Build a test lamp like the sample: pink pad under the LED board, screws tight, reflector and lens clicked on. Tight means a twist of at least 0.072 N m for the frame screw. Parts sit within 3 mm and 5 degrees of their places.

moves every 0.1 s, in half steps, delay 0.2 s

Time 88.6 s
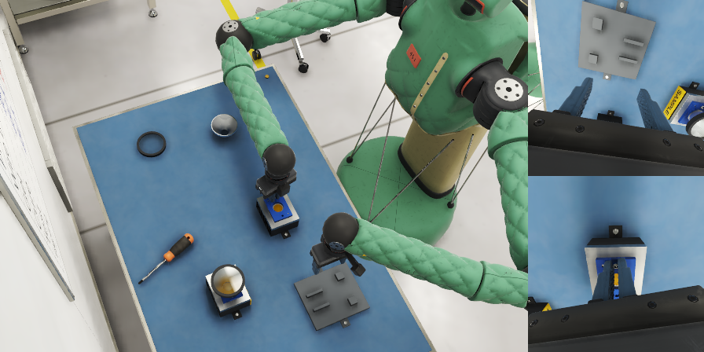C560 R527927475500600500591500541008e497888596 L562903412500600500409500459067e685863386

R500496503499616502500
R500496503499618502500
R500496503500618500500
R500496503500614500500
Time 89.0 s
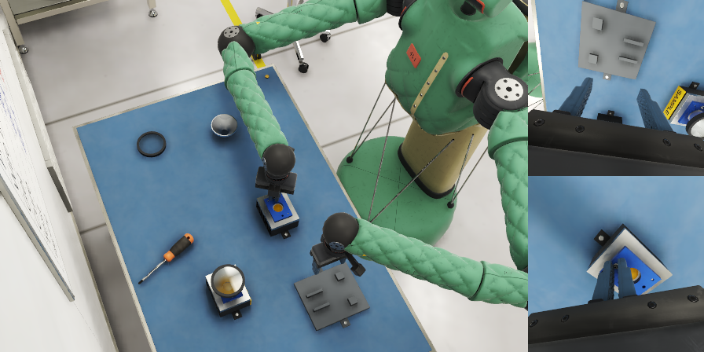C560 R527927475500600500592500460008e498894596 L562903412500600500409500459067e685862386

R500496503500616500500
R500496503500614500500
R500496503500616500500e517542486
R500496503500616500500
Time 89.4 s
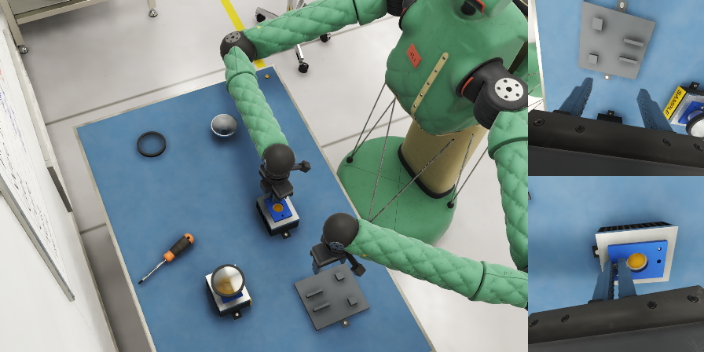C560 R527927475500600500543500410008e500898595 L562903412500600500409500459067e685862386

R500496503500616500500
R500496503500616500500
R500496503500616500500
R500496503500608500500
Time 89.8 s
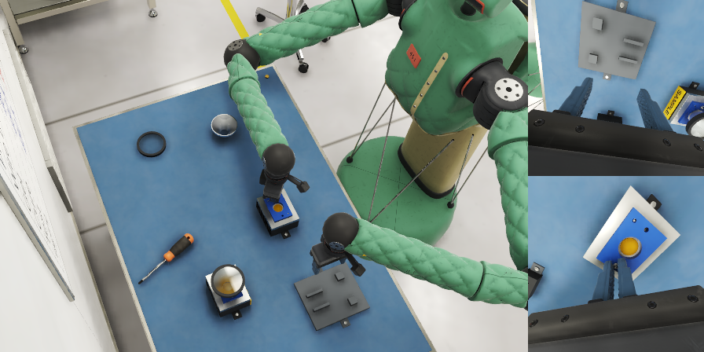C560 R527927475501600500464500407008e503906594 L562903412500600500409500459067e685863386

R500496503500570500500
R500496503500528500500
hold
hold
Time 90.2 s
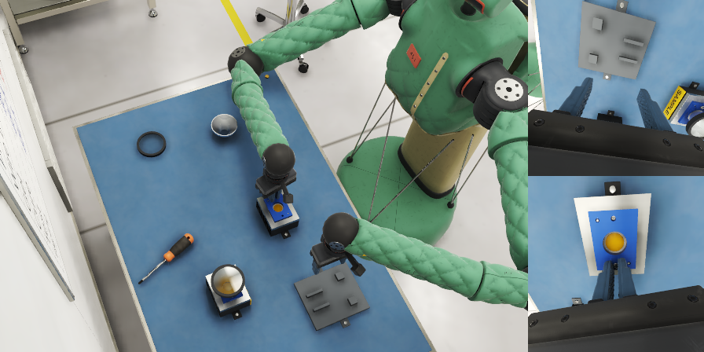C560 R527927475500600500416500446008e506913592 L562903412500600500409500459067e685863386

R500496503502498501507
hold
R500498503500500500500
hold
R503498503500492500500
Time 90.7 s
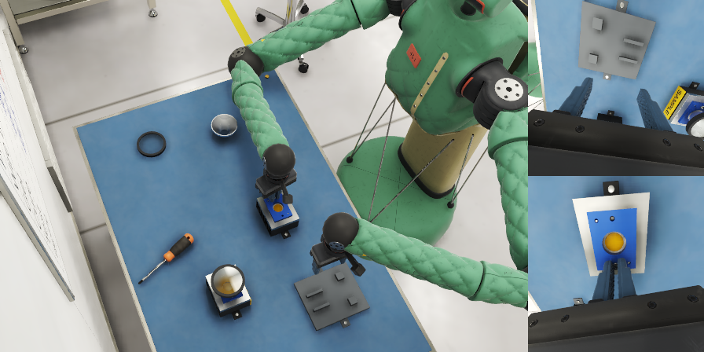C560 R527926475500600500416500446011e506913592 L562903412500600500409500459067e685863386

R503496503500454500500
R502496501500412500500
R500496503500390500500e486468501
R502496501497384500500
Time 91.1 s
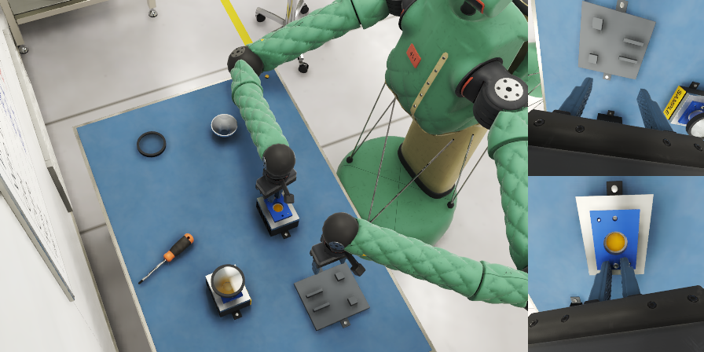C560 R528927475500600500423500436015e505911592 L562903412500600500409500459067e685863386

R503498503498382499500
R500496503500384500500
R500496503500384500500
R500496503500386500500
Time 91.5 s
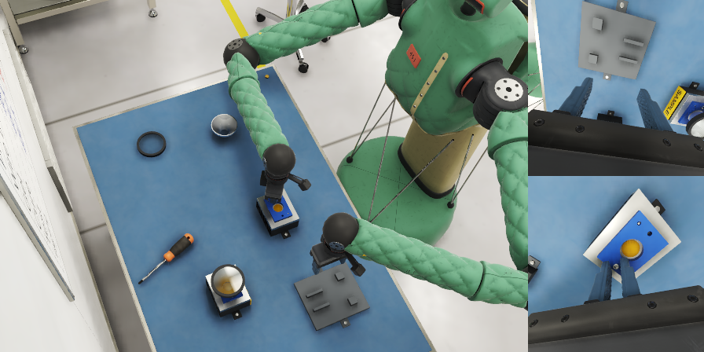C560 R528927475500600500493500400015e502904594 L562903412500600500409500459067e685863386

R500496503500382500500
R502496501498384499500
R502496501498384499500
R500496503500386500500
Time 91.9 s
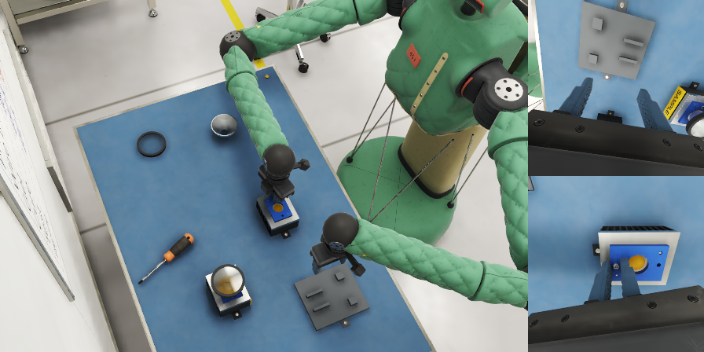C560 R527927475500600501575501434015e499895595 L562903412500600500409500459067e685863386

R500496503500386500500
R500496503498384499500
R502498504498384499500e498486496
R500498503500384500500
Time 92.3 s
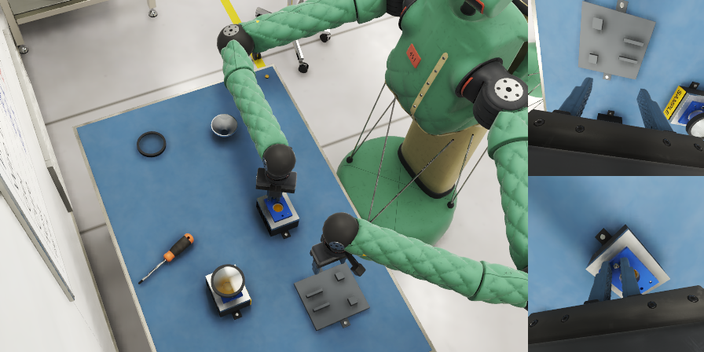C560 R527926474500600500600500500015e497890595 L562903412500600500409500459067e685863386

R502496501500384500500
R502496501500384500500
R502498504500384500500
R500496503498384499500
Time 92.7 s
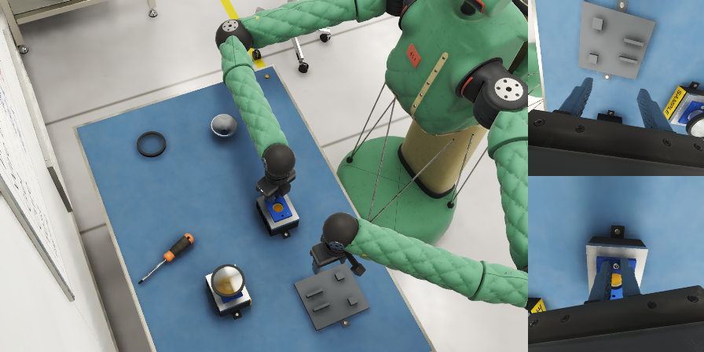C560 R527926474500600500568500573015e496886596 L562903412500600500409500459067e685863386

R500496503498382499500
R500496503500384500500
R502496501500384500500
R502496501500386500500
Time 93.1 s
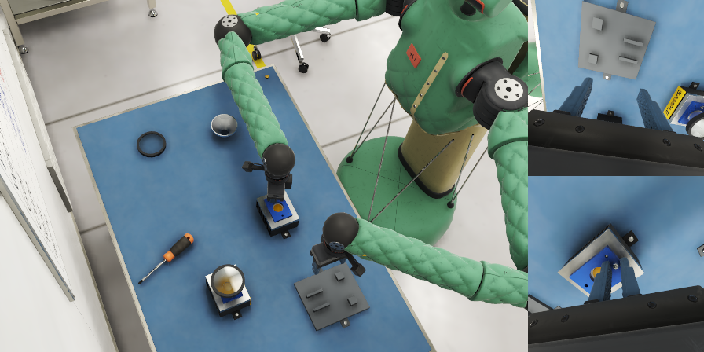C560 R527927475500600500493500600015e495881597 L562903412500600500409500459067e685863386

R503498503500382500500
R500496503500384500500
R500496503500382500500
R500496503500392500500
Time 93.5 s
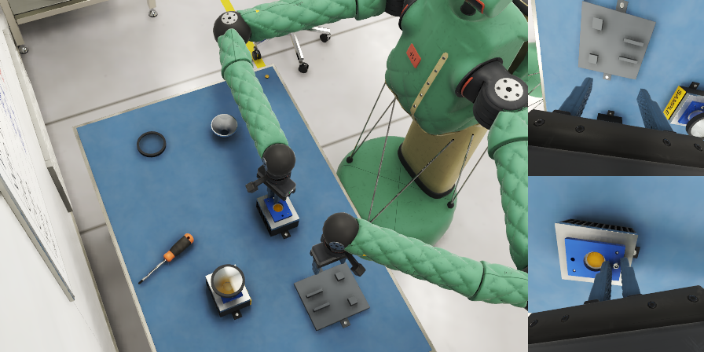C560 R528927475500600500422500563015e495878597 L562903412500600500409500459067e685863386

R502498504500430500500
R500498503500472500500
hold
R502496501500500500492
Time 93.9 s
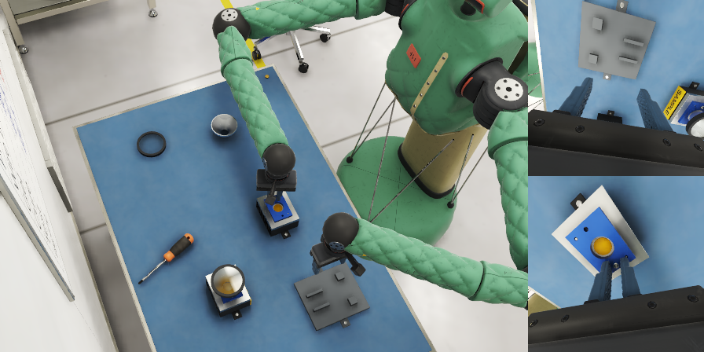C560 R527927475500600500400500495015e494875597 L562903412500600500409500459067e685863386

hold
hold
hold
hold
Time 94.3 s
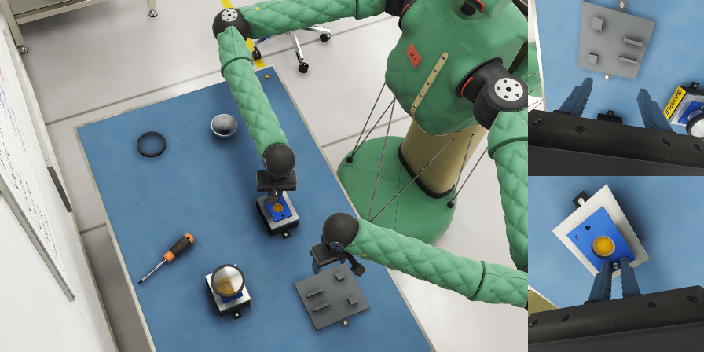C560 R527927475500600501400500494009e494875596 L562903412500600500409500459067e685863386

hold
R500496503500546500497
R500496503500592500500e505528494
R500496503499616502500
R500496503499614502500
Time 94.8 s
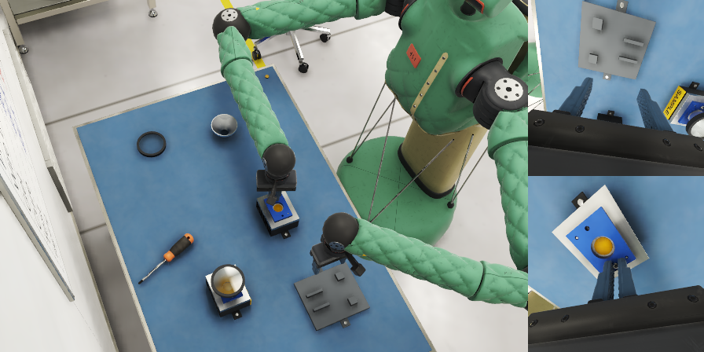C560 R527927475500600501400500504008e495875596 L562903412500600500409500459067e685863386

R500496503498616499500
R500496503498618499500
R500496503500618500500
R500496503500614500500
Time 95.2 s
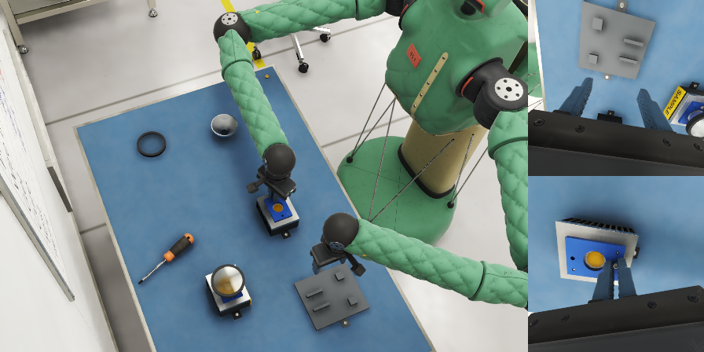C560 R527927475501600500444500583008e495880597 L562903412500600500409500459067e685862386

R500496503500618500500
R500496503500618500500
R500496503500616500500
R500496503500614500500
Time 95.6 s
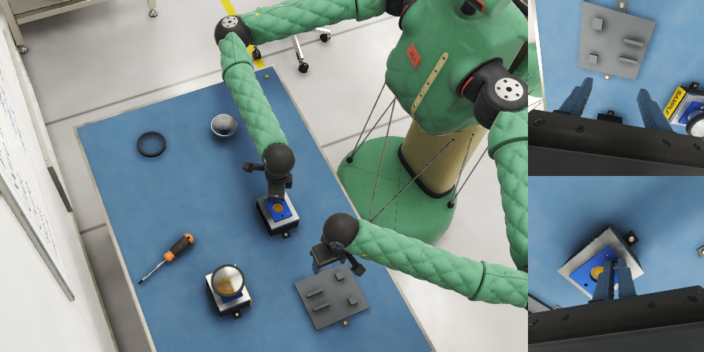C560 R527927475500600500512500599008e496883597 L562903412500600500409500459067e685862386

R500496503499614502500
R500496503500616500500
R500496503500616500500
R500496503500616500500e510534488
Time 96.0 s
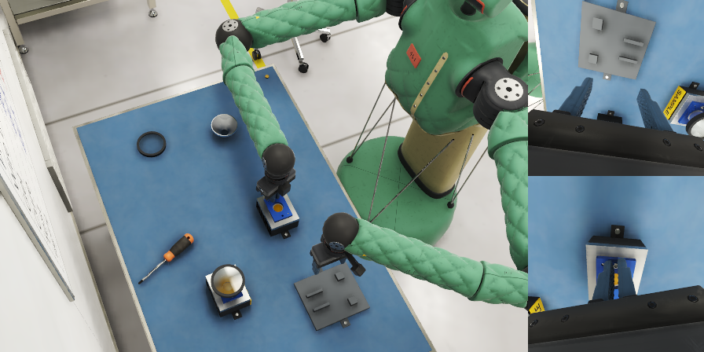C560 R527927475500600500581500559008e496887596 L562903412500600500409500459067e685862386

R500496503500618500500
R500496503500616500500
R500496503500618500500
R500496503500616500500
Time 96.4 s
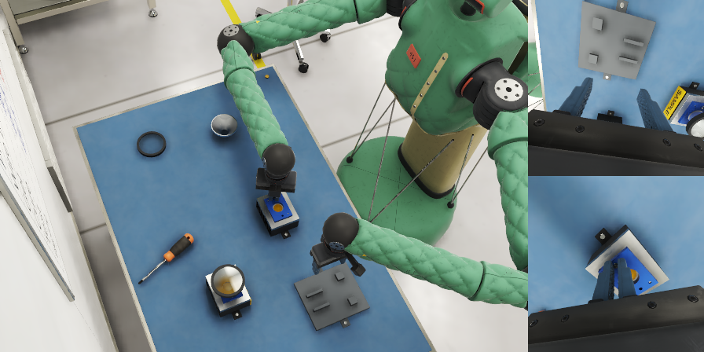C560 R527927475501600500598499481008e498893596 L562903412500600500409500459067e685863386

R500496503502616501500
R500496503502614501500
R500496503500618500500e517540486
R500496503500616500500
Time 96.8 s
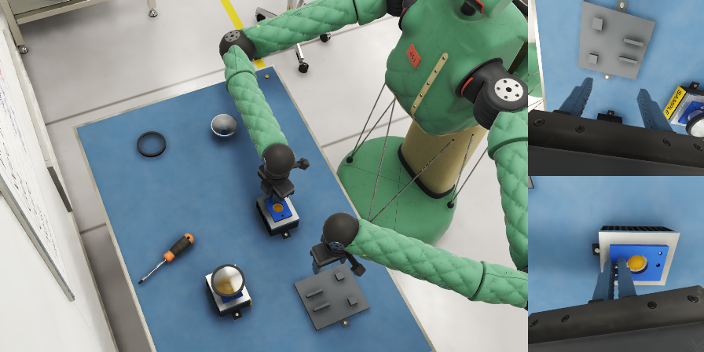C560 R527927475500600500553500415008e499898595 L562903412500600500409500459067e685863386

R500496503500616500500
R500496503500614500500
R500496503500616500500
R500496503500610500500
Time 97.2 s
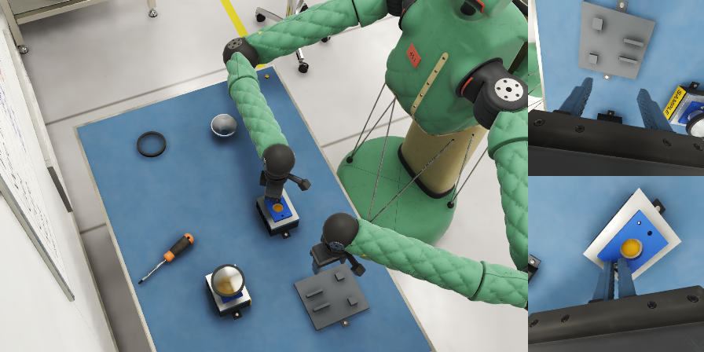C560 R527927475500600500473500404008e502905594 L562903412500600500409500459067e685863386

R500496503500572500500
hold
R500496503500504500500
hold
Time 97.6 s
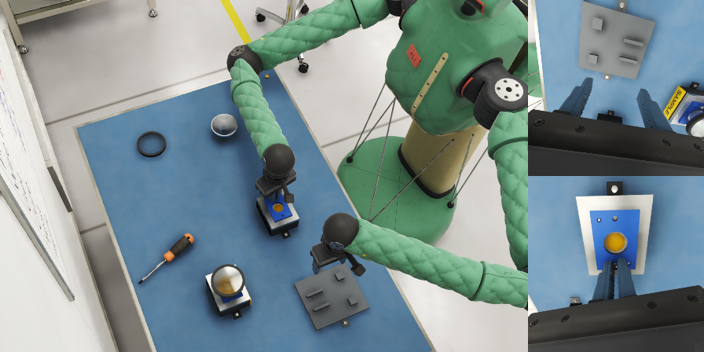C560 R527927475500600500417500444008e505912592 L562903412500600500409500459067e685863386

R500496503500500500511
hold
hold
hold
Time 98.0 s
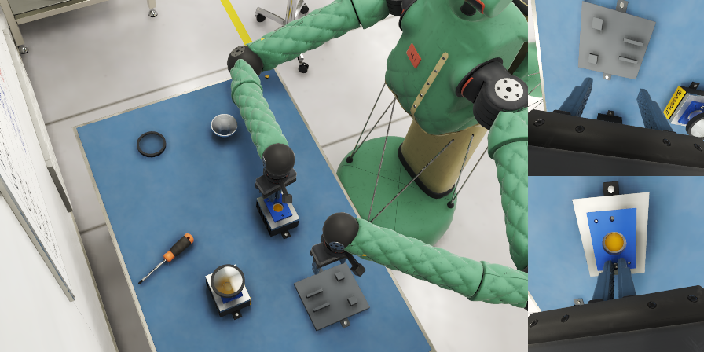C560 R527926475501600500416500446016e505912592 L562903412500600500409500459067e685863386

R503494503500496500500
R503476505500488500500e491474495
R502458513500474500500e477444502
R501462524499444502505e473442516
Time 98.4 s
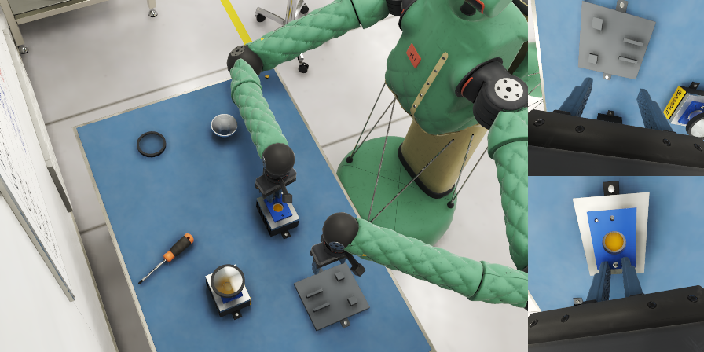C560 R527926475501600500417500445019e505912592 L562903412500600500409500459067e685863386

R503482537499416502500
R502496544500398500500
R502498541500398500500
R502500541500396500500
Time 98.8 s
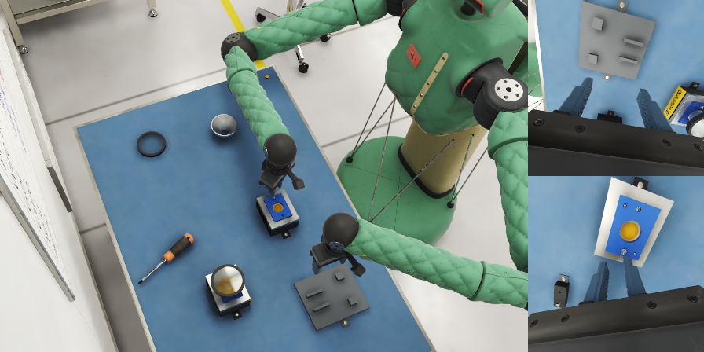C560 R528921480500600500449499414024e500902597 L562903412500600500409500459067e685863386

R503500542500394500500
R503500542500396500503
R503502542500396500500
R503502539500398500500
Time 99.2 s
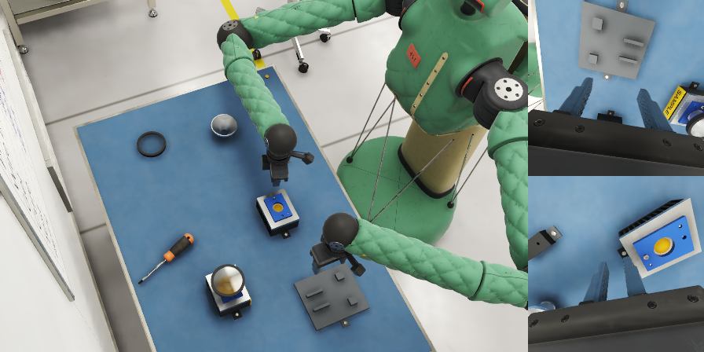C560 R528921488500600500521500402024e497897605 L562903412500600500409500459067e685863386

R502504541502398501494
R502506541500396500500
R502506541500396500500
R503506542500396500500
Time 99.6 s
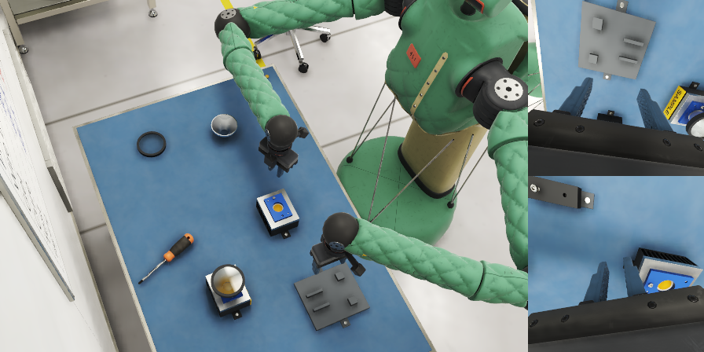C560 R529922496499600500581501441021e495893614 L562903412500600500409500459067e685863386

R503506542500396500500
R502506541501396498500
R502506541502394501500
R502506541500394500500
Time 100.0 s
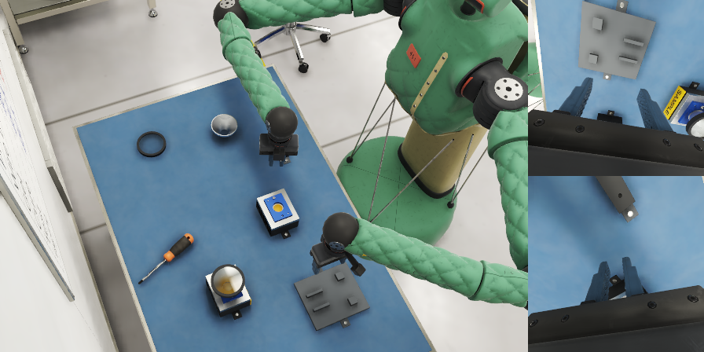C560 R529924504500600499599500510021e493890622 L562903412500600500409500459067e685863386

R503506539500396500500
R503508539500398500500
R503506542500396500500
R503506542500396500500
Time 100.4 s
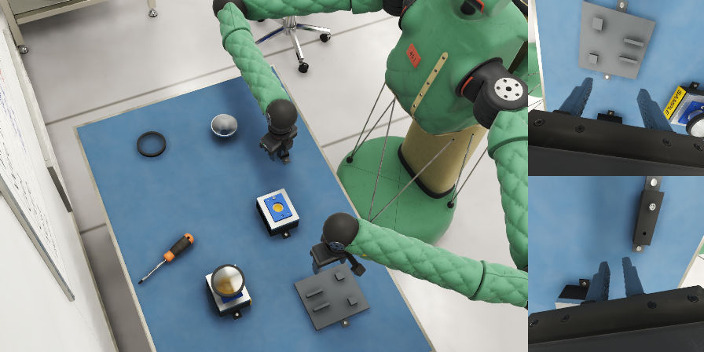C560 R530926512499600500566501575021e493887630 L562903412500600500409500459067e685863386

R502506541502396501500
R502508541502394501500
R502506541501394498500
R503506539501398498500
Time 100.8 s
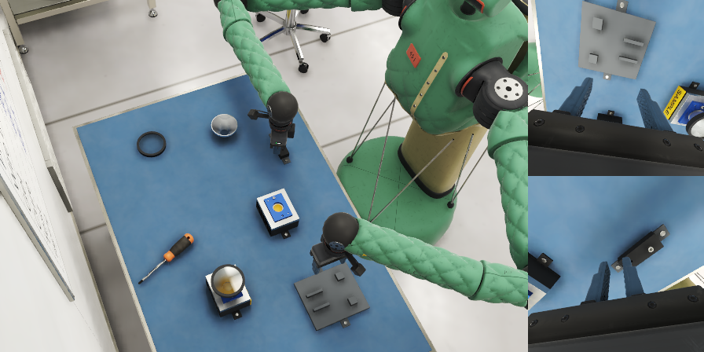C560 R530928520499600500498500600021e493885639 L562903412500600500409500459067e685863386

R502506541500398500500
R503506539502400501500
R502506538502404501500
R504504529500422500500e503490521
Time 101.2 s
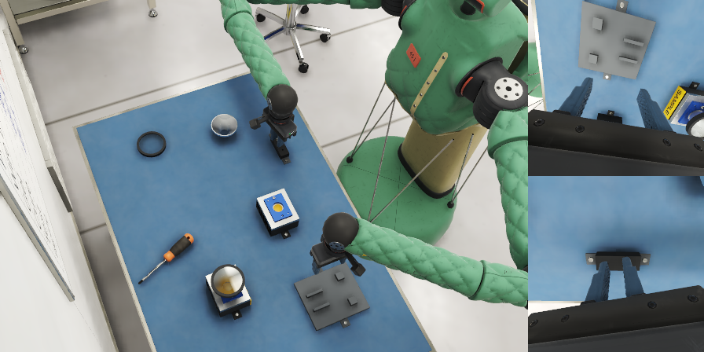C560 R530930529499600500426500567021e494882649 L562903412500600500409500459067e685863386

R502504523500442500500
R501500511500470500500
hold
hold
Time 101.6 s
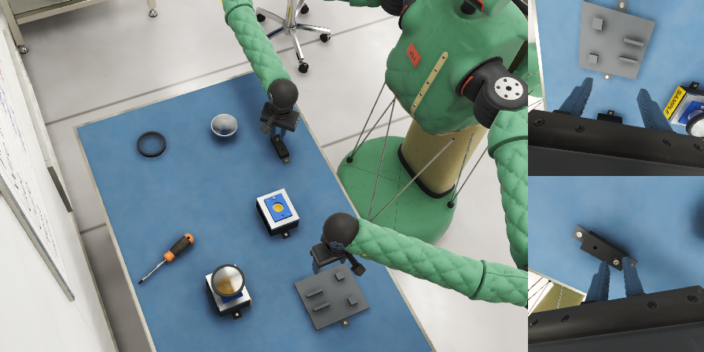C560 R531931533499600500405499531021e494881653 L562903412500600500409500459067e685863386

R500498503
R502500504
R503508505
R505518507
R505522507
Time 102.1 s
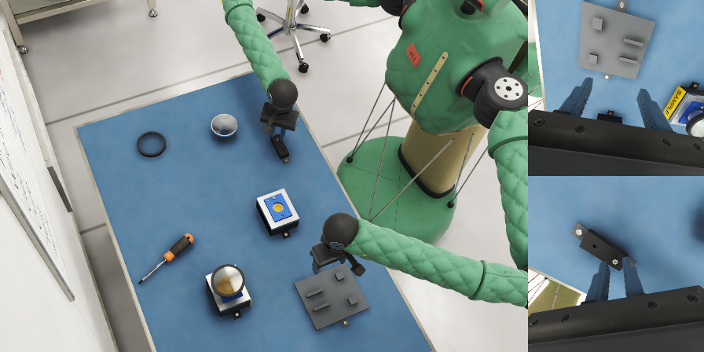C560 R531931533499600500404500530021e494881654 L562903412500600500409500459067e685863386

R503518505
R500510503
hold
hold
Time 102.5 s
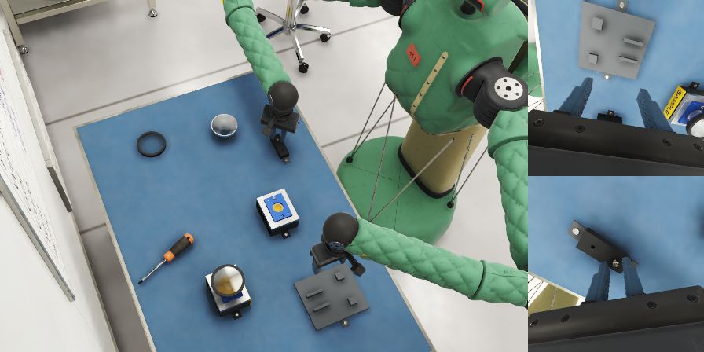C560 R531936534499600500405500530021e495883654 L562903412500600500409500459067e685863386

R502496501500500500486
hold
hold
hold
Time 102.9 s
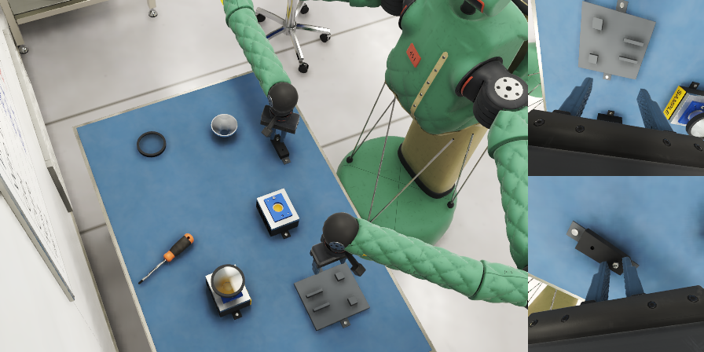C560 R531936534500600500405500530021e495883654 L562903412500600500409500459067e685863386

hold
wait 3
R502476501 L510496488
R501454496 L518496473
R503442466500498500500 L522496468
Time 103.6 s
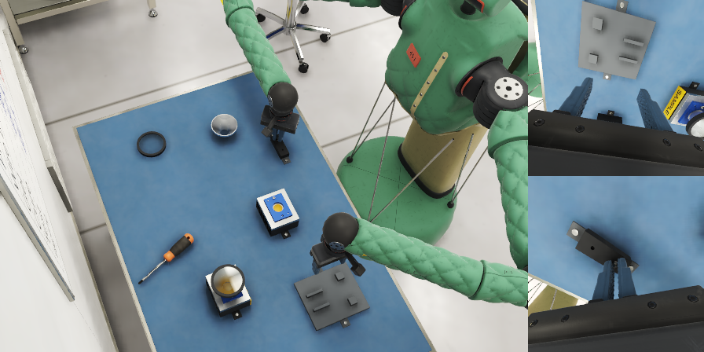C560 R531936534500600500405500530008e495883654 L562903412500600500409500459067e685863386

R505450436500494500500 L518496476
R504460409500492500500 L511496483
R505470402500490500500
R504474399500490500500
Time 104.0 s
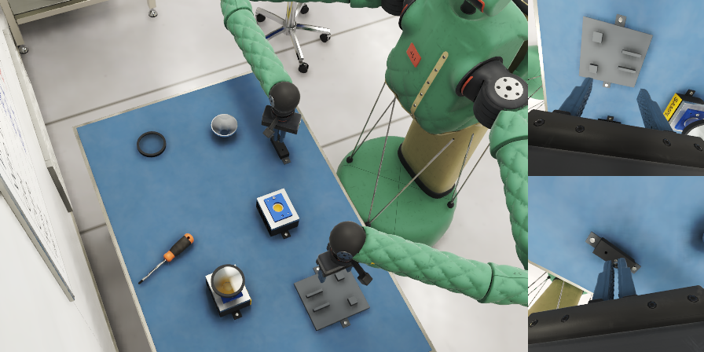C560 R532926524500600500404500527008e493879646 L566903406500600500409500459067e690863386

R506474400500492500500
R506474400500492500500e503486388
R506474397497490500500e507484393
R506478397497490500500
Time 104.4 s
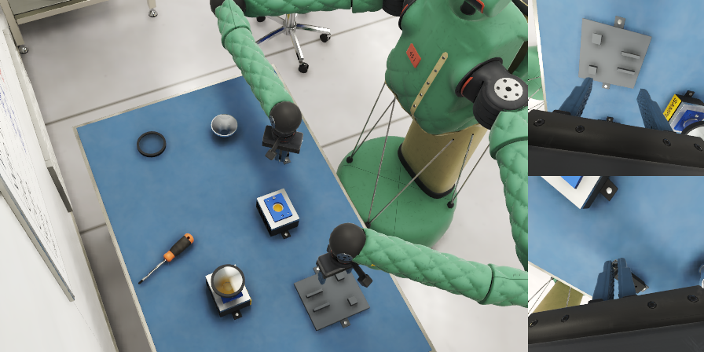C560 R532921503500600501402500521008e491877625 L566903405500600500409500459067e690863386

R506484397499492502500
R504488396499492502500
R504492396499490502500
R506500403497492500500
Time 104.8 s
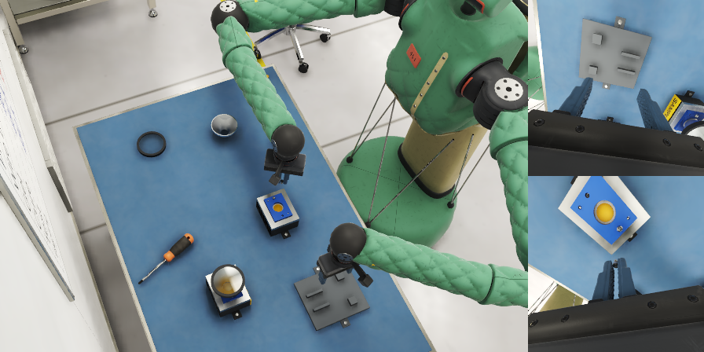C560 R533917482500600501401500515008e493873603 L566903405500600500409500459067e690863386

R504508415497492500500
R501522446
R501532477
R501524498
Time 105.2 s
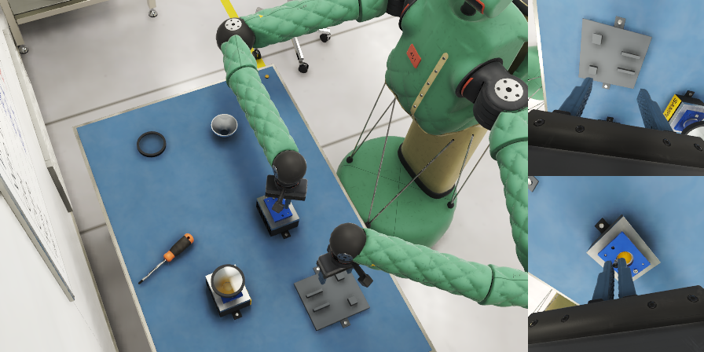C560 R534919461500600500400500509008e498873583 L566903405500600500409500459067e690863386

hold
hold
hold
hold
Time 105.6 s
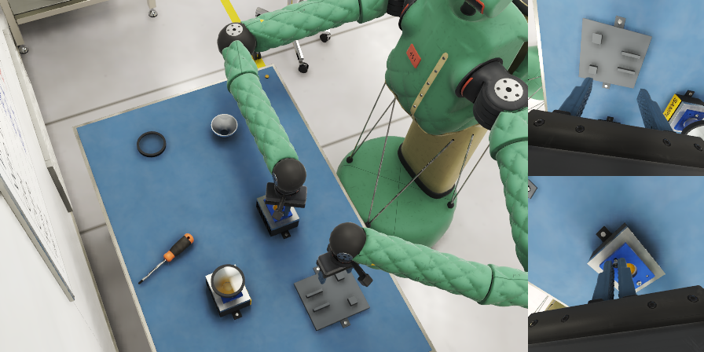C560 R534923461500600500400500509008e499875582 L566903405500600500409500459067e690863386

hold
R499498502500494500500
R499498502500482500500
R502500501500480500500 L500496503
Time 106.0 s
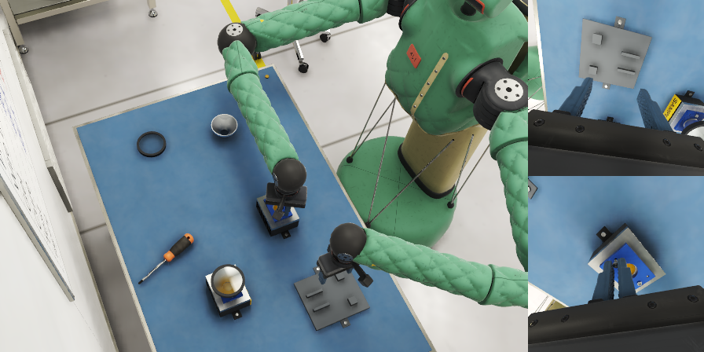C560 R534923461500600500400500508008e499875582 L566903405500600500409500459067e690863386

R502504501
R500506503
R500506503
R502506504
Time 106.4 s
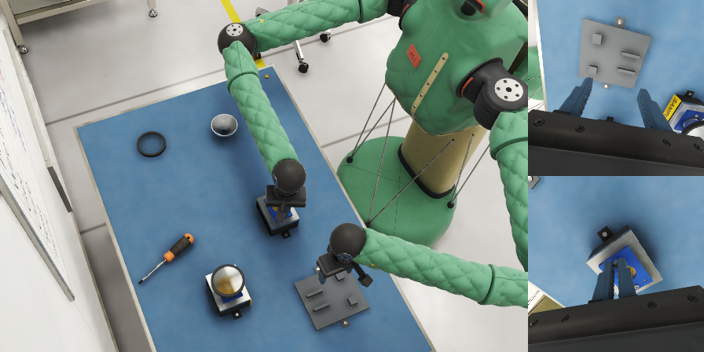C560 R534924460500600500400500499008e499875582 L566903405500600500409500459067e690863386

R502506504
R500504503
R500502503
hold
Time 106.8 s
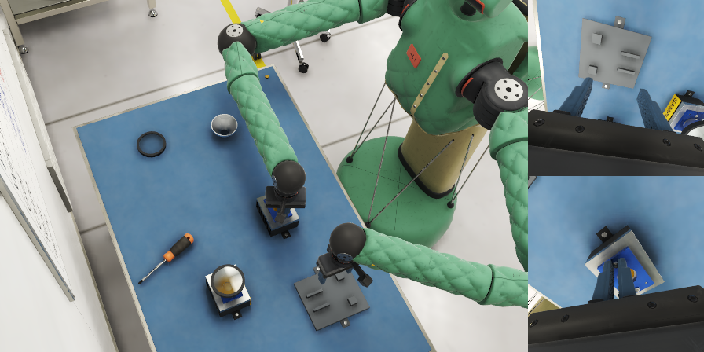C560 R534926461500600500400500499008e499876582 L566903405500600500409500459067e690863386

R500496503
hold
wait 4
R500496503500544500500
R500496503500590500500
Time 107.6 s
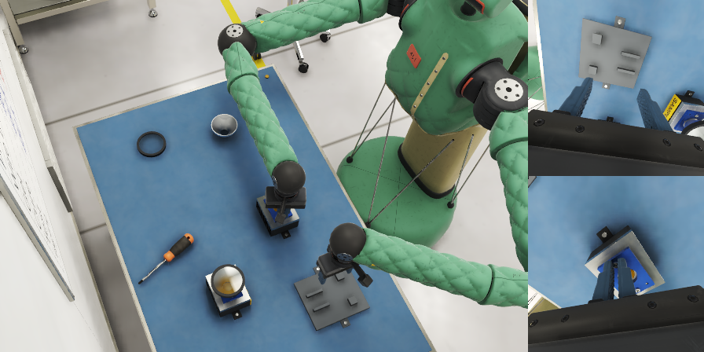C560 R534926460500600500400500499008e499876582 L566903405500600500409500459067e690863386

R500498503500616500500
R500498503500616500500
R499498502500614500500
R499498502500616500500
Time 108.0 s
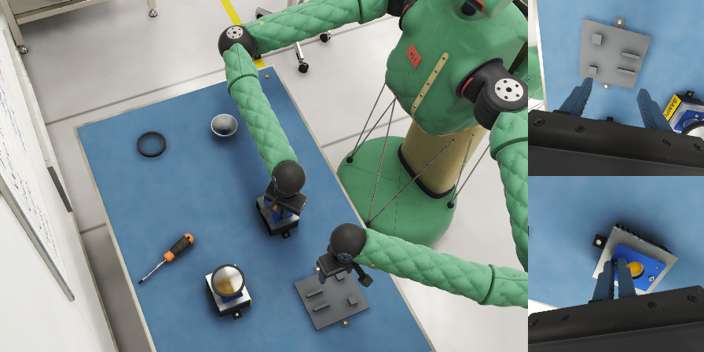C560 R534926460500600500423500564008e499878582 L566903405500600500409500459067e690863386

R499498502499616502500e508528491
R499498502499614502500
R499498502500614500500
R499498504500614500500
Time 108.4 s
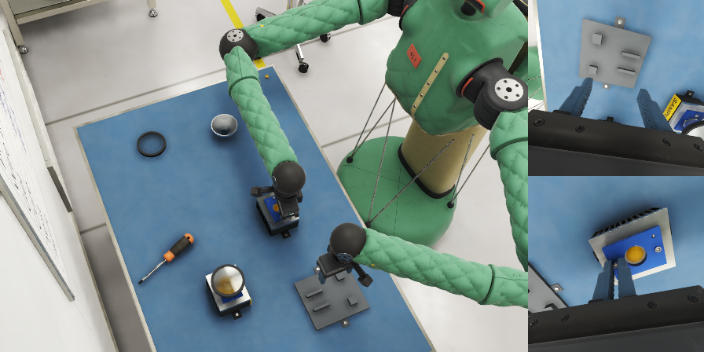C560 R534926460500600500484500599008e500881582 L566903405500600500409500459067e690863386

R499498504499616502500
R499498504499614502500
R500498503500614500500e512532489
R500498503500614500500
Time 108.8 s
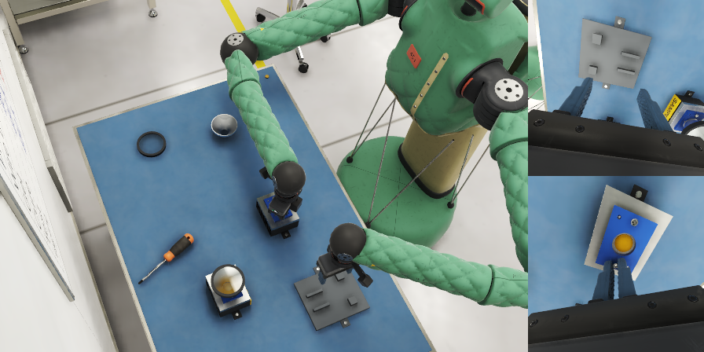C560 R534926460500600500568500573008e501886582 L566903405500600500409500459067e690863386

R500498503500616500500
R500498503500616500500
R500498503502614501500e514534486
R500498503502616501500
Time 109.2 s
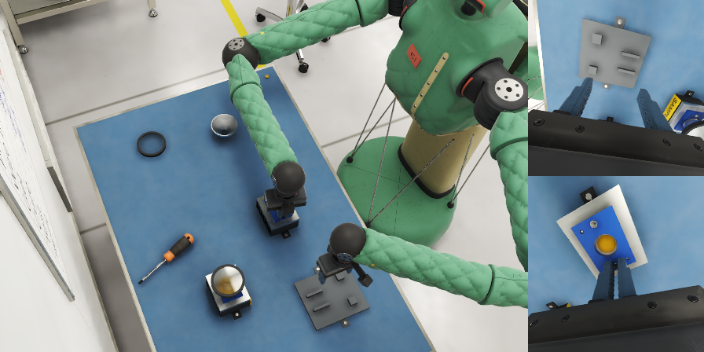C560 R534926460500600500599500511008e502890581 L566903405500600500409500459067e690863386

R500498503500614500500
R500498503499614502500
R500498503499614502500
R500498503500616500500e520542486
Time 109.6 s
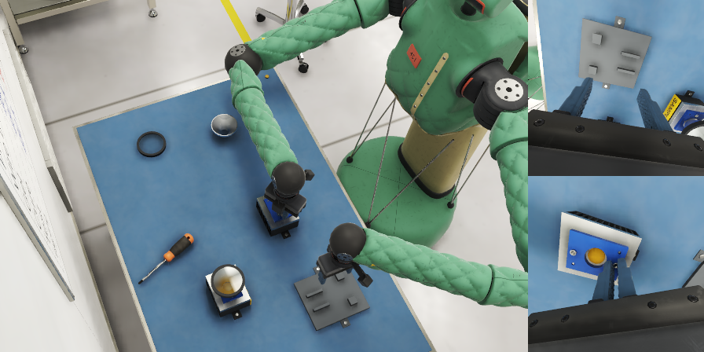C560 R534926460500600500576500435008e504897581 L566903405500600500409500459067e690863386

R500498503500616500500
R500498503500614500500
R500498503500616500500
R500498503500616500500
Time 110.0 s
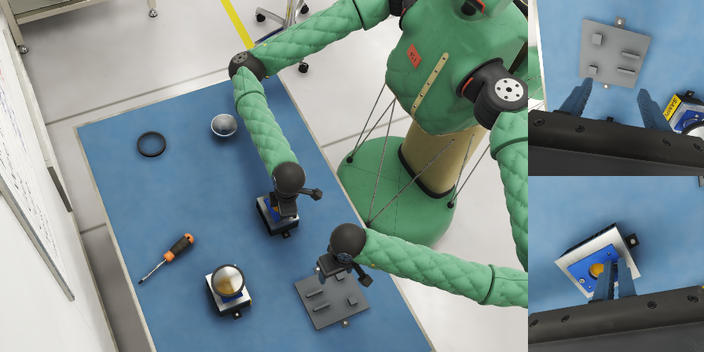C560 R534926460500600500505500400008e507904579 L566903405500600500409500459067e690863386

R500498503500616500500e528548482
R500498503500606500500
R502498501500570500500
hold
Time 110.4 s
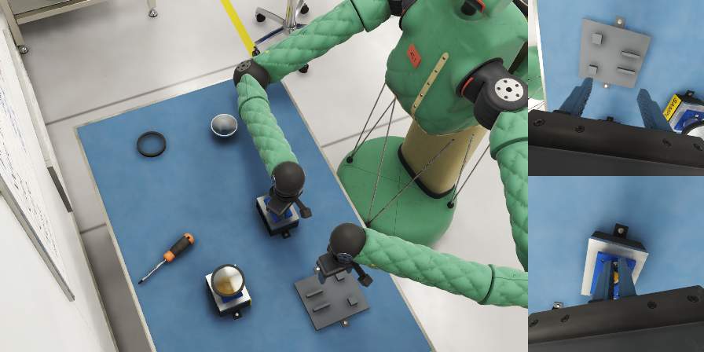C560 R533926461500600500431500428008e511912578 L566903405500600500409500459067e690863386

hold
R502498501499500502500
hold
hold
